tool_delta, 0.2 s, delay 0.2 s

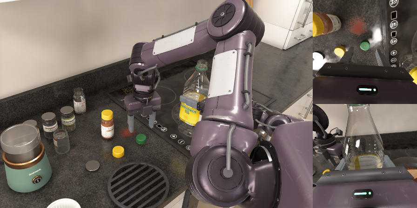R 159 511 798, -71 14 69, 70 0 72, 79. L -3 624 753, 0 100 0, 91 0 41, 63. Camera 1600, 4 57 82, 100 -8 0

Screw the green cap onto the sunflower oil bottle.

R500500500500500500490 L497501535500500500500
